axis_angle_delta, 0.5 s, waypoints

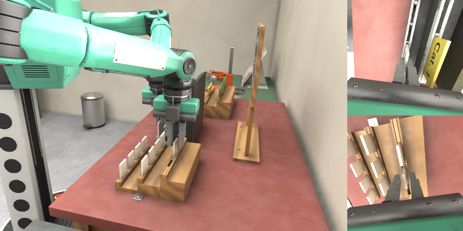R 496 -420 905, 0 0 -100, 94 -34 0, 20. L 462 -192 870, 2 9 -100, 94 -33 -1, 4. Base. Camera 436 -1063 1223, 8 93 -35, 100 -8 2

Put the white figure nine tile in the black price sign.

right position: -0.1 0.0 -0.3; rotation: 0.10 -1.00 -0.01 0.4; gripper: 0.0
left position: 0.1 0.4 -1.1; rotation: -0.95 0.33 0.00 5.0; gripper: 0.0
